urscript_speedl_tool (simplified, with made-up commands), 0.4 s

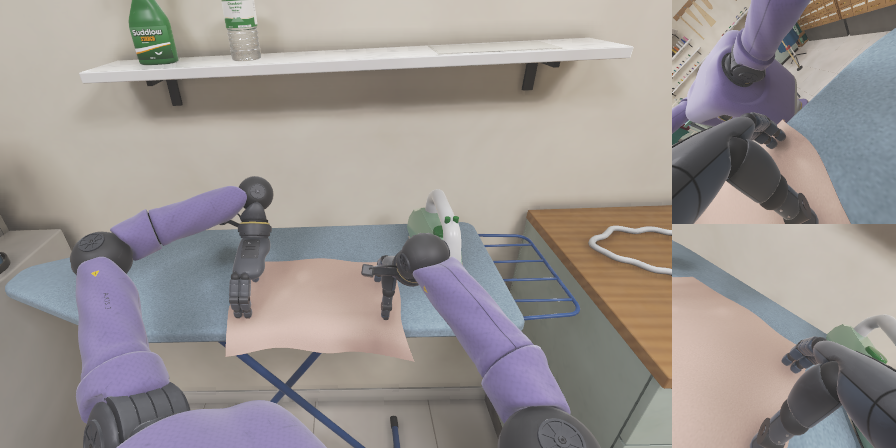R 71 519 591, -20 98 4, 4 -3 100, 83, tips 17 -11 104, 26 92 107, 7 92 107. L -201 521 610, 0 100 2, 6 -2 100, 83, tips 17 11 104, 26 -93 106, 7 -93 106. Camera 1420, -2 51 86, 100 5 0

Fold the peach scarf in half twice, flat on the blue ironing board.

right: speedl(in_tool([-0.004, -0.001, 0.019, 0.03, -0.01, 0.00]), a=5)
right: rq_move(0)
right: set_thumb([0.000, 0.000, 0.000])
right: set_index([0.000, 0.000, 0.000])
right: set_middle([0.000, 0.000, 0.000])
left: speedl(in_tool([0.001, -0.001, 0.020, 0.06, -0.01, 0.00]), a=5)
left: rq_move(0)
left: set_thumb([0.000, 0.000, 0.000])
left: set_index([0.000, 0.001, 0.002])
left: set_middle([0.000, 0.001, 0.002])
